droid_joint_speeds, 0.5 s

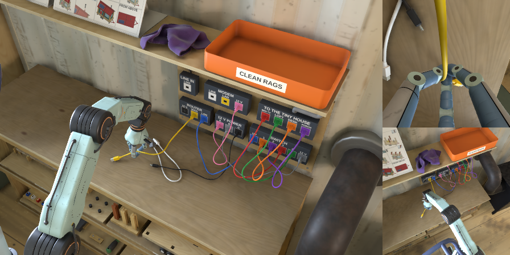R joints -12 39 82 7 58 -134, 524 147 73, -13 10 -99, -78 61 16, 0, tips 0 -6 148, 6 4 150, -5 4 149. Torso joints 283. Base. Camera -287 -632 1298, 61 38 -70, 52 -85 0

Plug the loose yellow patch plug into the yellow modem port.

[0.07, 0.05, 0.23, 0.03, -0.27, -0.12, 0.95, 0.000, 0.000, 0.000, 0.000, 0.000, 0.000, 0.000, 0.000, 0.000, 0.000, 0.000, 0.000, 0.000]
